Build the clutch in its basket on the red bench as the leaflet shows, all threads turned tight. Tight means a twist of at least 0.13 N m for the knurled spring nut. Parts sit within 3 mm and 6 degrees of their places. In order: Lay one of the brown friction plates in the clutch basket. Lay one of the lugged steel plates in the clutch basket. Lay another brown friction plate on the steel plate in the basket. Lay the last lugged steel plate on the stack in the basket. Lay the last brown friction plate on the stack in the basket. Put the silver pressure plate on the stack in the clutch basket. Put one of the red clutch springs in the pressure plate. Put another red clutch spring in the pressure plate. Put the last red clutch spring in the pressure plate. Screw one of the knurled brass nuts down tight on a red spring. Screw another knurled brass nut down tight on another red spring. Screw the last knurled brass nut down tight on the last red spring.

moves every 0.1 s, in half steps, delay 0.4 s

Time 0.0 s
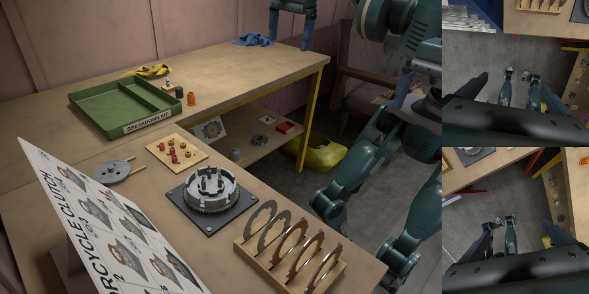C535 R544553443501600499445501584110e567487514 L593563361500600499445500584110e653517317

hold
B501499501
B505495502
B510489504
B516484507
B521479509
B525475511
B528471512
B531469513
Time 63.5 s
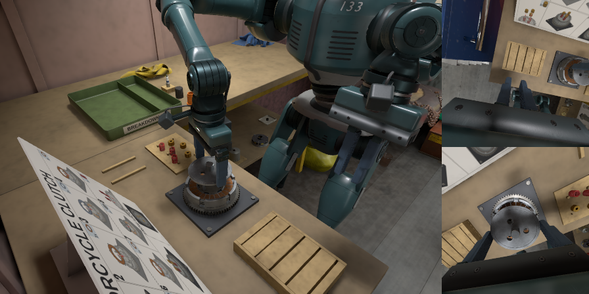C535 R494603374500600500453500588098e473524442 L551574336481597482432500573018e633530328

R500510500
R500512500
R500512500
R500510500
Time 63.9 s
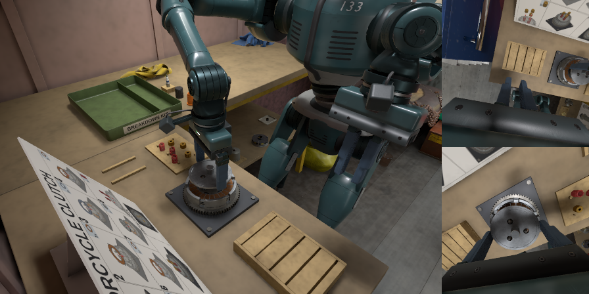C535 R494605374500600500453500588098e473525442 L551574336481597482432500573018e633530328

R500510500
R500510500
R502510501
R502512501
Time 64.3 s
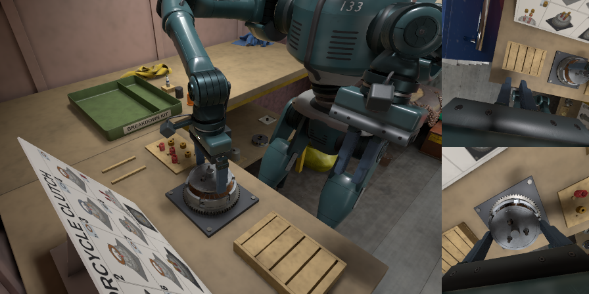C535 R494608374500600500453500588098e473527441 L551574336481597482432500573018e633530328

R500510500
R500506500
hold
hold
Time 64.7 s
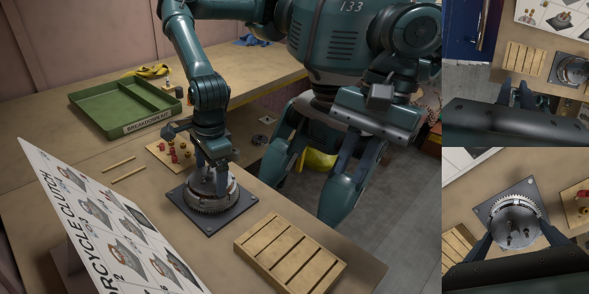C535 R494610374500600500453500588098e473528441 L551574336481597482432500573018e633530328

hold
R500500500500500500512
hold
hold
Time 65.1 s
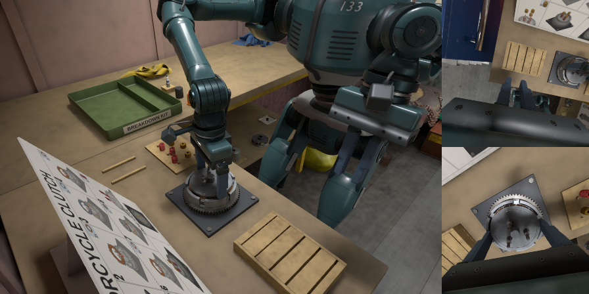C535 R494611374500600500453500588098e473529441 L551574336481597482432500573018e633530328

hold
R500496500500498500500
R500484500500490500500
R500470500500484500500
R500450500500480500500e501466508
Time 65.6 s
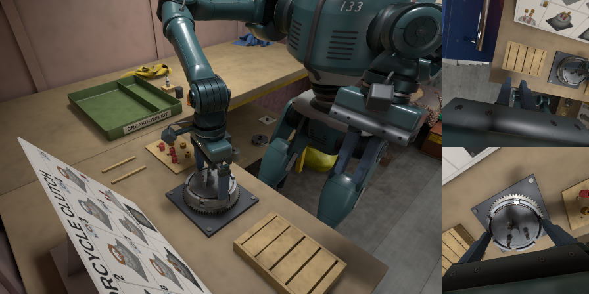C535 R494611374500600500453500588110e473529441 L551574336481597482432500573018e633530328

R492438507500480500460e496464515
R471448536502480501460e478472543
R448470566501480498460e462480571
R434486583501480498460
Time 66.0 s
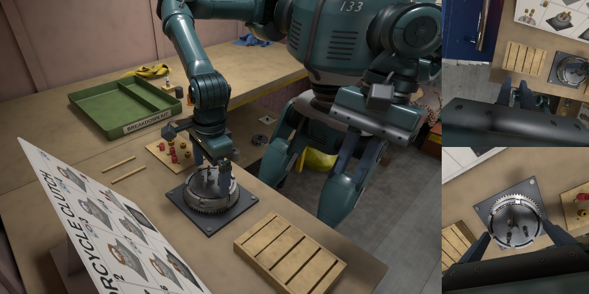C535 R494607375500600500446500584110e473525442 L551574336481597482432500573018e633530328

R430498588500480500460
R429504589500480500460
R430512588500480500460
R440532578502480501467
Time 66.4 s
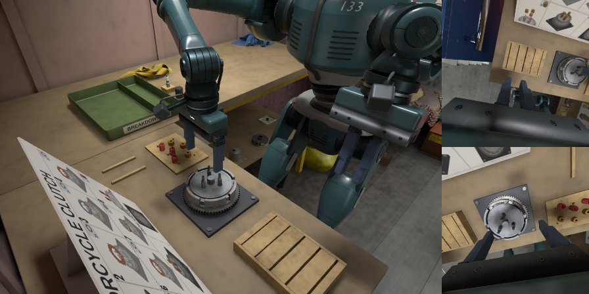C535 R486597384500600500434500575086e466520456 L551574336481597482432500573018e633530328

R455550561503482500500e488522550
R476558532503482500500e493522520
R491554508500482500500e497522498
R500542500500488500500
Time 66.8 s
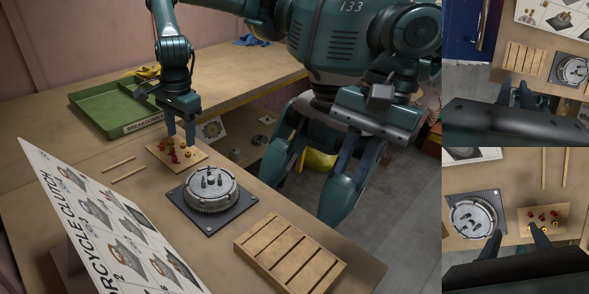C535 R471599403500600499423501564050e459523476 L551574336481597482432500573018e633530328

R500530500
hold
R500504500
hold
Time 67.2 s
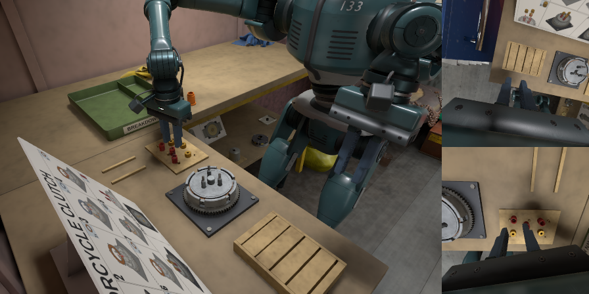C535 R467611409500600500416500554030e458527478 L551574336481597482432500573018e633531328

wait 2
R499514494
R498528489
R499532492
R500526497
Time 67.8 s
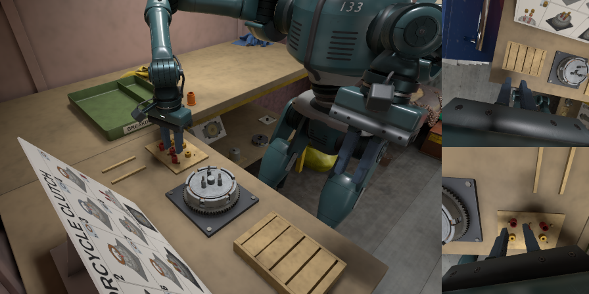C535 R467613409500600500415500553030e458528477 L551574336481597482432500573018e633531328

R502516501
hold
hold
R498500499500500500481
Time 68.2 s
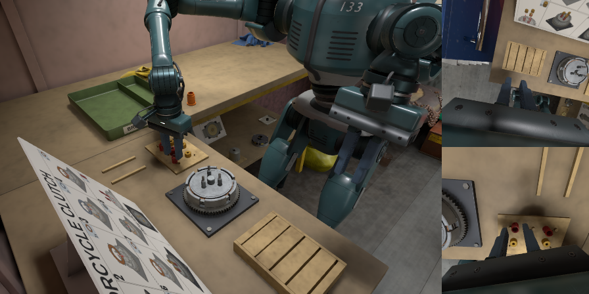C535 R467618407500600500415500553030e458531475 L551574336481597482432500573018e633531328

hold
hold
hold
hold
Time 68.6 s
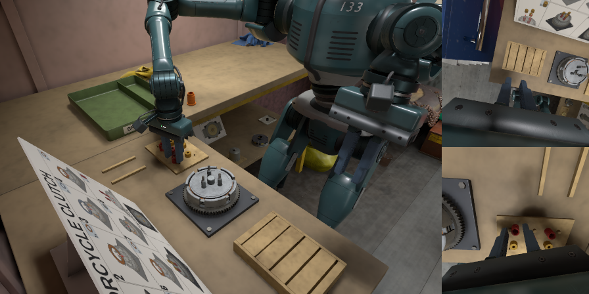C535 R467620407500600500415500553030e458532474 L551574336481597482432500573018e633531328

hold
R502498501500500500494
hold
R500500500
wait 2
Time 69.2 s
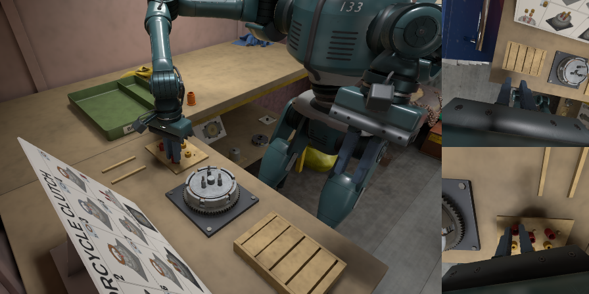C535 R467620407500600500415500553016e458532474 L551574336481597482432500573018e633531328

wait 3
R500488500
R500472500
R500454500
R501438498
R507418490
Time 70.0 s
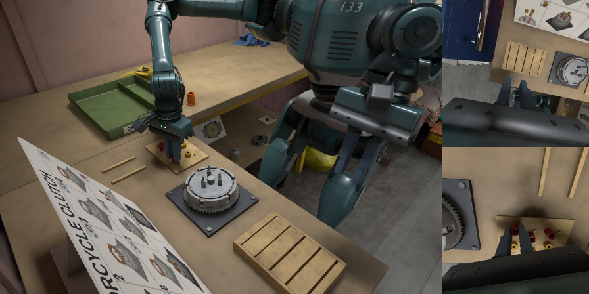C535 R467620407500600500415500553015e458532474 L551574336481597482432500573018e633531328

R518410479e509452494
R541426455
R562452434
R574478420
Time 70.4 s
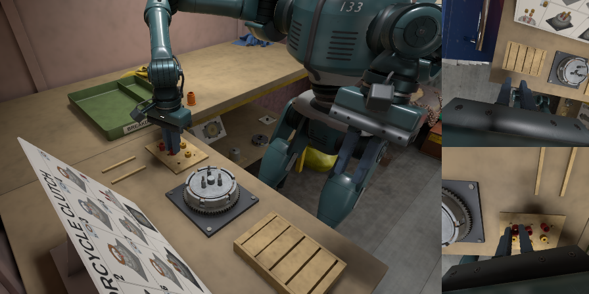C535 R467611407500600500415500553015e458528476 L551574336481597482432500573018e633531328

R579494417
R579500417e539496407
R577502420499500502500
R567502430
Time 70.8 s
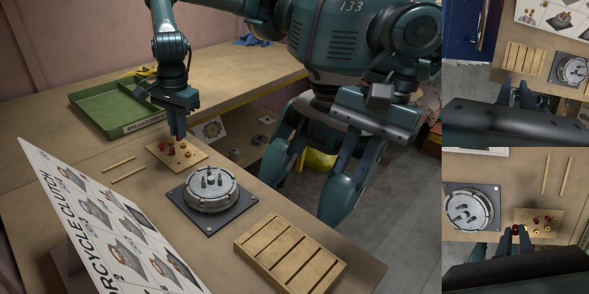C535 R477595396500600500415500553015e463520464 L551574336481597482432500573018e633530328

R552506444
R529514467
R512522487
R501518498
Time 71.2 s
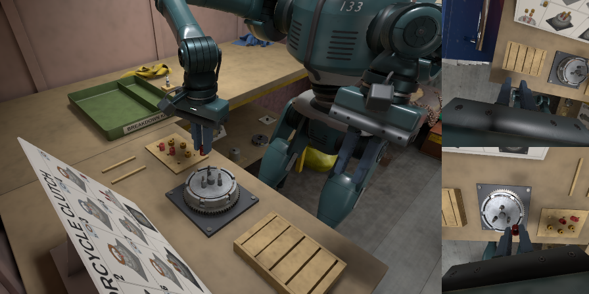C535 R494595379500600501415499553015e472520445 L551574336481597482432500573018e633530328

hold
hold
hold
hold
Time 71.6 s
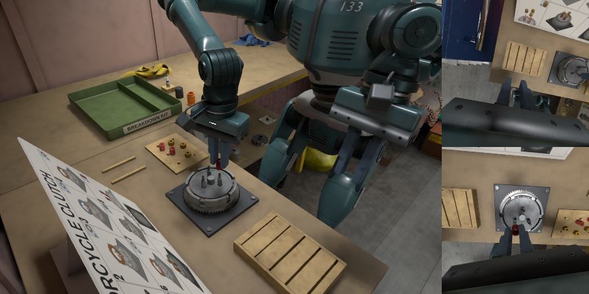C535 R499597373500600500415500553015e474522440 L551574336481597482432500573018e633530328

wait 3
R501502498
R501506498
R500510500
R500512500
R500512500
R500512500
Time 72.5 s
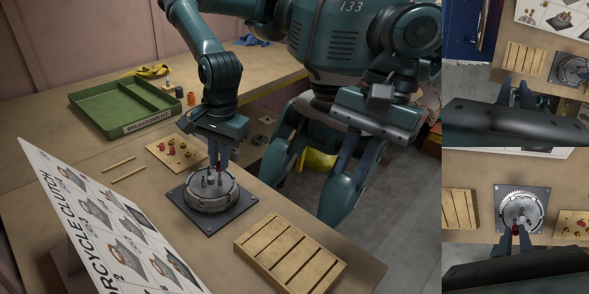C535 R499598373500600500415500553015e474523440 L551574336481597482432500573018e633530328

R500512500
R500512500
R500512500
R500512500
